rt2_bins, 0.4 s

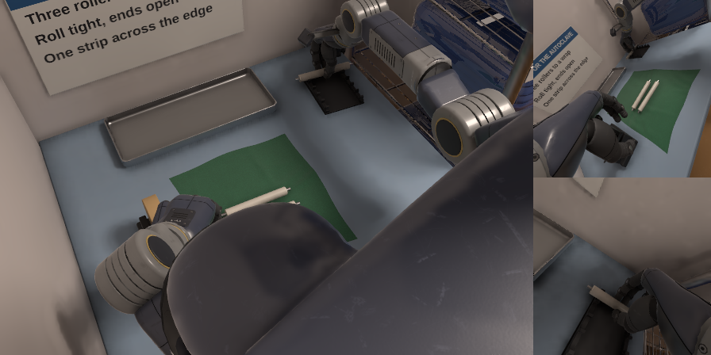R 719 -232 876, 0 0 -100, 100 -10 0, 12, tips 15 33 124, 23 60 125, 6 60 125, -10 40 64, -21 39 58. L 365 182 973, 15 -10 -98, -80 57 -18, 40, tips 15 -19 124, 23 -74 125, 6 -74 125, -10 -40 66, -22 -39 59. Base. Camera -54 265 1643, 57 -25 -78, -44 -90 -3

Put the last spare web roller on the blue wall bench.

0 118 137 150 128 128 129 255 128 128 128 128 128 128 128 127 128 128 128 126 128 129 126 128 128 128 128 128 128 149 128 128 128 128 128 128 128 128 128 128 128 128 128 128 128 128 128 128
